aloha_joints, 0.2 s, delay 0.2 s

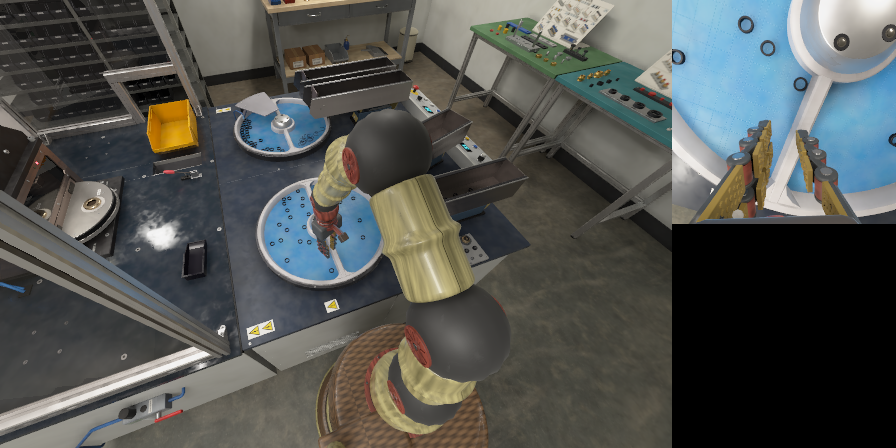R joints -4 10 41 99 -1 31 -19, 514 28 64, -1 -1 -100, 40 -92 0, 27. Torso joints 263. Base. Camera 46 167 902, 55 -19 -81, -33 -94 0
[-0.063, 0.183, 0.707, 1.725, -0.018, 0.537, -0.331, 0.20, 0.263, 0.000, 0.000, 0.000]

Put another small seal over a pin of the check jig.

[-0.166, 0.352, 0.637, 1.520, 0.006, 0.634, -0.173, 0.20, 0.263, 0.000, 0.000, 0.000]
